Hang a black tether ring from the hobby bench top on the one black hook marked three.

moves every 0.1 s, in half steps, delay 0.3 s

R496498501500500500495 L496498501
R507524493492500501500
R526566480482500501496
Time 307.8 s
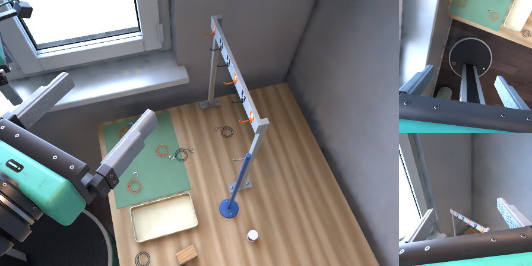C561 R480583299551507586585485450110e470646192 L404655359501600501542500409110e344549407

R534592469475498504500 L498500500
R533598463475498506494
R529598462477496506500
R524600464476492508493
R522600467480490513500
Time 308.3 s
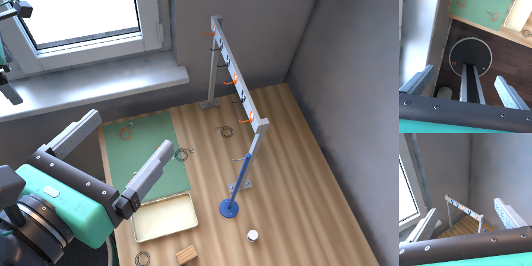C561 R485598295550520584586480453095e463649184 L404655359501600500542500409110e344549407

R519602469483488515493
R516602474489484518500e423436440
R515602482497482520492e433420454
R510602490505484521500e450432471
R507602497513488520493e472454485
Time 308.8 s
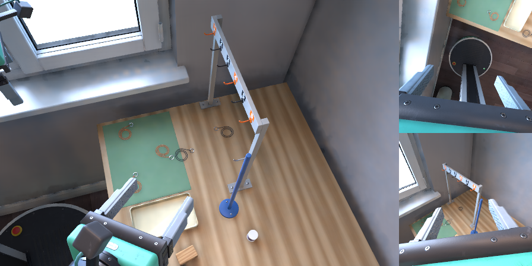C561 R492626285539540583592483465081e443647164 L404655359501600500542500409110e344549407

R502600502520496515500e483474491
R495598505524506512493
R491596515523514508500
R490596523519522505494
R492574523515518505500
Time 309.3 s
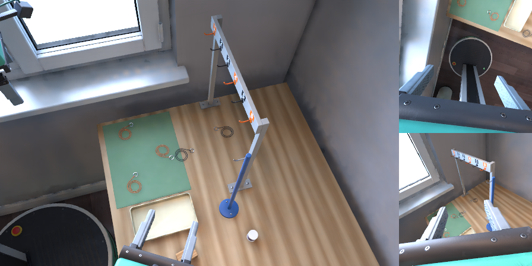C561 R495654284524536590596502474059e431631157 L404656359501600500542500409110e344549407

R495540515508510501500
R496518510504506499500
R495512507502504500500
R495512507502504500500
R496512510502504500500e511506506 Le502500502
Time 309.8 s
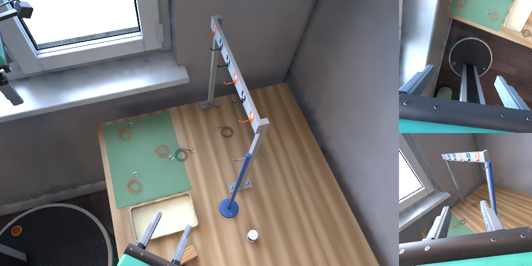C561 R495673289535524591592510462053e434639158 L404655359501600501542500409110e344549407

R496514510500504500500e515504509
R498514512502506500500e515508509
R496518511502506500500e517510509
R497518508502504500500
R497512508502504500500
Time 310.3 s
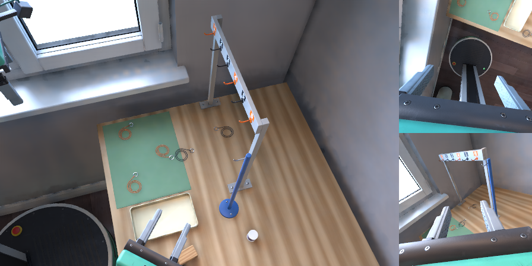C561 R494677291539522590590512458053e436641159 L404655359501600501542500409110e344549407

R496520513502506500495
R498544534504512501500
R503572555506518503495
R505582566504520503500
R504580570501518504497
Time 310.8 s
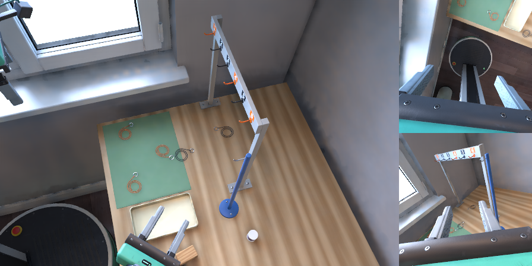C561 R494683294544520588588513453048e439644162 L404655359501600501542500409110e344549407

R504578570497518506500
R502574571495518505500
R504570574493516505500
R506570574491516505500
R505572576491516507500
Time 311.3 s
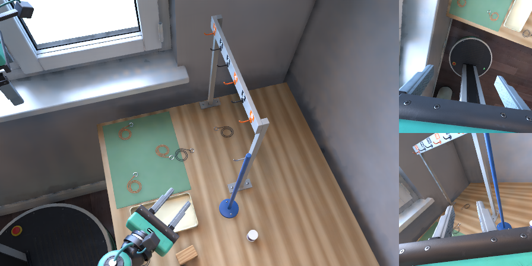C561 R497705312557521579578517439040e454665178 L405655359501600501542500409110e344549407

R505570578489516506500
R505570578487514506500
R505568578487514508500
R505566578487516508500
R505566578485516508500
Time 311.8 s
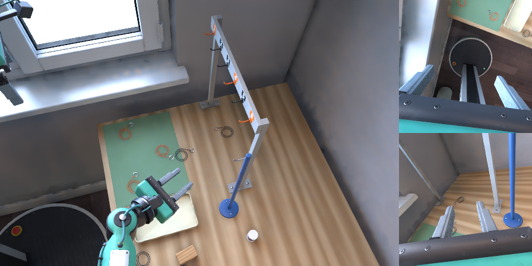C561 R499725333567531568567515427040e464683203 L404655359501600501542500409110e344549407

R503566578484516509500
R503566578484516510500
R501566577482516509500
R501564577482516509500
R498556571482516509500e480512616
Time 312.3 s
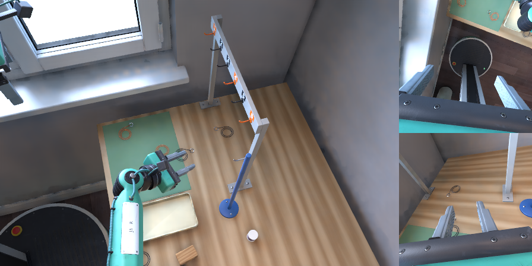C561 R501745354572545553555510417040e467696233 L404655359501600501542500409110e344549407

R497546556485512508500
R497524530491508505500
hold
hold
hold
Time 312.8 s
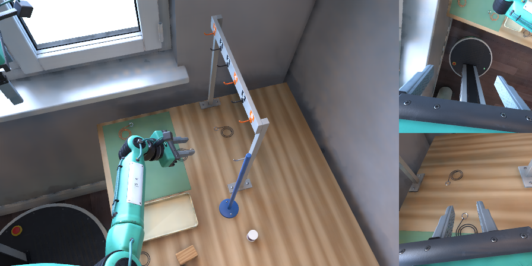C561 R501760373574557535543500410040e462701263 L404656359501600500542500409110e344549407

hold
hold
hold
hold
hold
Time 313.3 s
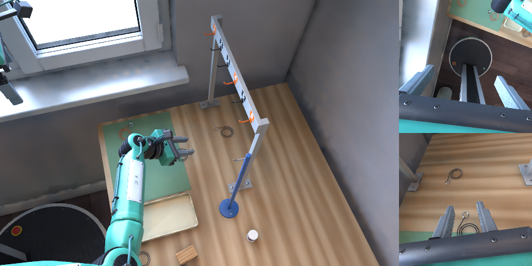C561 R501761373574558534542500409040e461701266 L404655359501600500542500409110e344549407

R503522505500500500493
R508546512500500500490
R508548512
R507538507
R505528507
R505522505
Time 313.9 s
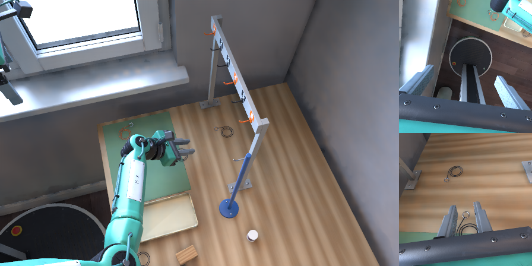C561 R503766374574558534542500409030e460703268 L404655359501600500542500409110e344549407

R506516503
R504514501
R504510501
R502512500
R504512501
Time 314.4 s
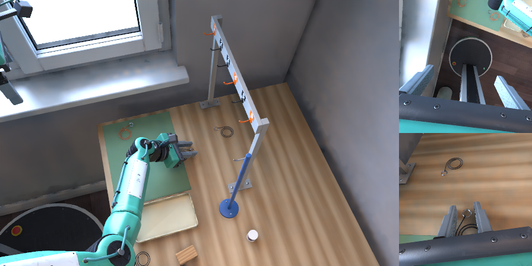C561 R505774376574558534542500409030e456705273 L404656359501600500542500409110e344549407

hold
L502500500
hold
R502512500500500502496
R500506498
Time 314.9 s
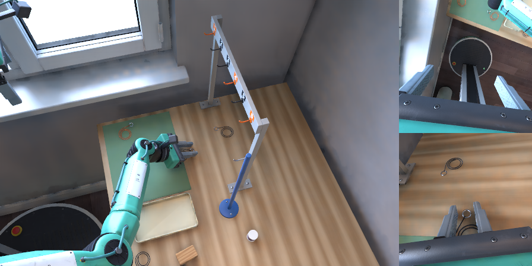C561 R505774377575557534542500409029e455705274 L404655359501600500542500409110e344549407

R497500495
R496500497500498500496
R496498497
R497498495500500502496
hold
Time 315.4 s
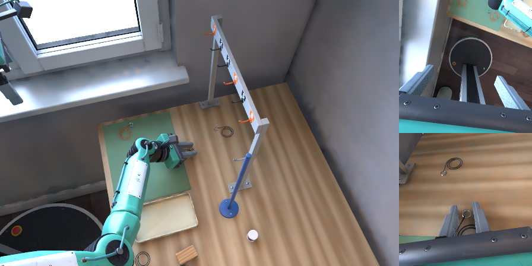C561 R505774376574557534542500409026e456705273 L404656359501600500542500409110e344549407

R498498498500500500496 L498498498
hold
hold
hold
R500498498500500500496
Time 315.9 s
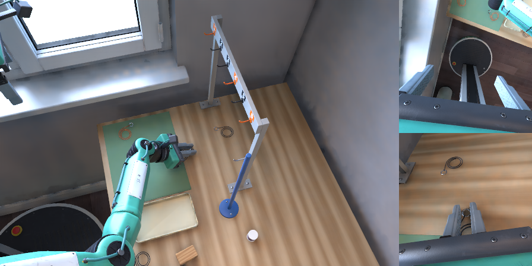C561 R505774376574558535542500409016e456705273 L404655359501600500542500409110e344549407

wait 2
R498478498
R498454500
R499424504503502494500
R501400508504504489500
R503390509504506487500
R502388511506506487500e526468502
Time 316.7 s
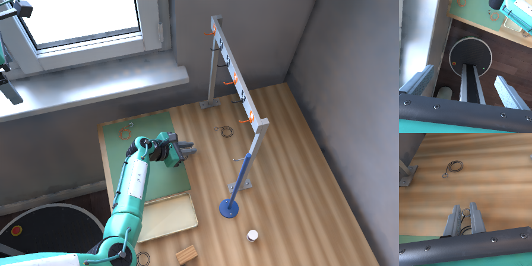C561 R505770376574558535542500409016e458704271 L404655359501600500542500409110e344549407

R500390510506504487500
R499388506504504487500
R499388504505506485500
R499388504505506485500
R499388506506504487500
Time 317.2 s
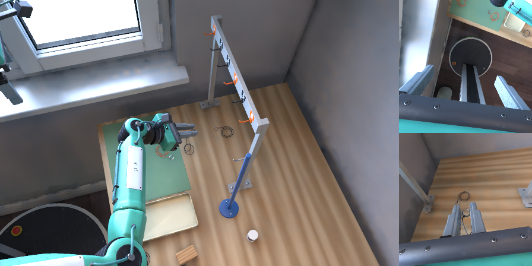C561 R505741379581547534539499408016e465696270 L404655359501600500542500409110e344549407

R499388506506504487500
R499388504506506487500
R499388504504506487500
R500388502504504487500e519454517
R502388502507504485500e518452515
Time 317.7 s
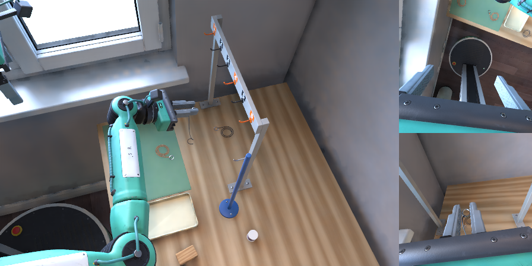C561 R505711381588535532535499406016e470688272 L404655359501600500542500409110e344549407

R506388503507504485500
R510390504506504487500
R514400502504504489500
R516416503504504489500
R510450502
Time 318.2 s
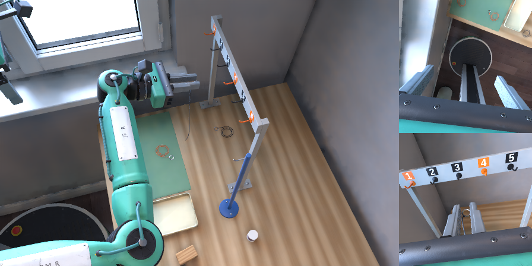C561 R506681382593522530531499405016e475676276 L404655359501600500542500409110e344549407

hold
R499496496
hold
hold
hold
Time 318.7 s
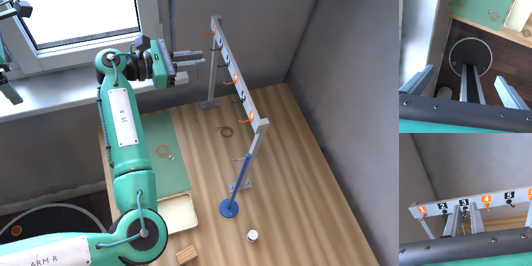C561 R510664384595514528528500404016e477668279 L404656359501600500542500409110e344549407

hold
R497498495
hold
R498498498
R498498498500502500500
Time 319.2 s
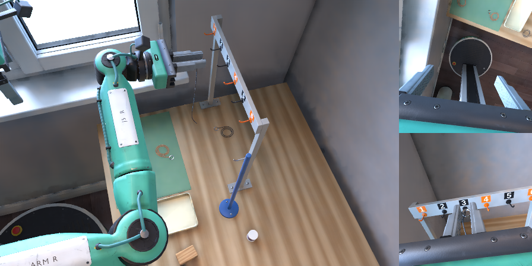C561 R509664383595514528528500404016e477668278 L404655359501600500542500409110e344549407

R498498498
hold
hold
R513512506
R528526515
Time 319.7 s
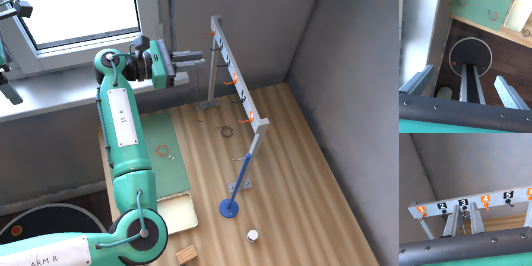C561 R509664383595514527528500404016e477668279 L404655359501600500542500409110e344549407

R532530517
R526524515
R518518511
R513514506
R511512504
